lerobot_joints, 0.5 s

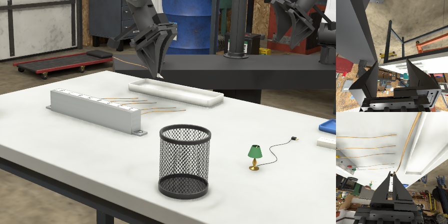R joints -12 30 78 47 64 -46, 536 -350 77, 45 36 -82, -65 76 -3, 8. L joints 37 -8 118 43 61 -32, 270 68 109, 4 -62 -78, 97 21 -13, 75. Camera 1857 -494 389, -95 13 -30, 13 99 3
{"right_j1.pos": -11.5, "right_j2.pos": 30.0, "right_j3.pos": 78.4, "right_j4.pos": 47.0, "right_j5.pos": 63.9, "right_j6.pos": -46.5, "right_grip.pos": 10, "left_j1.pos": 36.5, "left_j2.pos": -8.2, "left_j3.pos": 117.9, "left_j4.pos": 43.1, "left_j5.pos": 61.4, "left_j6.pos": -31.5, "left_grip.pos": 100}

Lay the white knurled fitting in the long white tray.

{"right_j1.pos": -1.3, "right_j2.pos": 25.6, "right_j3.pos": 86.0, "right_j4.pos": 42.9, "right_j5.pos": 65.4, "right_j6.pos": -43.5, "right_grip.pos": 4, "left_j1.pos": 36.5, "left_j2.pos": -8.2, "left_j3.pos": 117.9, "left_j4.pos": 43.1, "left_j5.pos": 61.4, "left_j6.pos": -31.5, "left_grip.pos": 100}
